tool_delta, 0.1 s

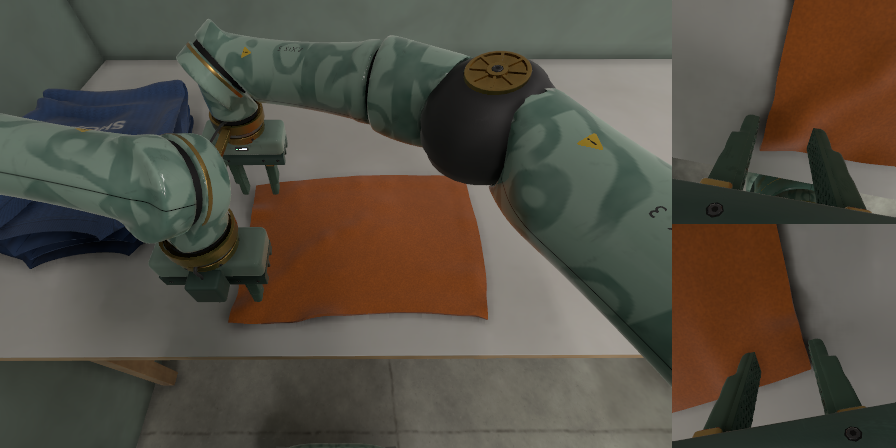R -130 388 359, 0 100 4, -100 0 0, 40. L -130 385 165, 0 100 1, 100 0 1, 40. Base. Head 0 54. Camera 1228, 0 81 58, 100 0 0

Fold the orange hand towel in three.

R501500504 L500500504 B500500500 E500501
